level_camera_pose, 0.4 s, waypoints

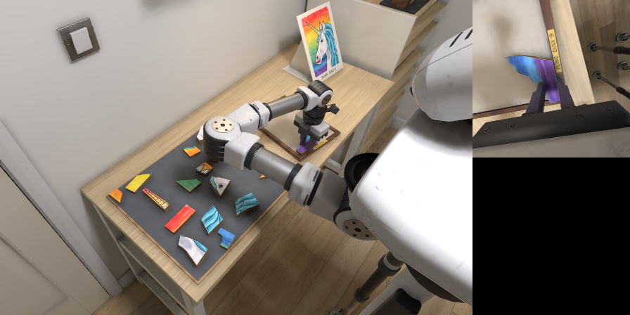R 249 810 788, 0 100 1, 63 1 -78, 25. Base. Camera 842, 0 74 67, 100 0 0
R562703447500600501563501422025 B500500500

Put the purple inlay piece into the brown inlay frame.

R562704447501600500563499423000
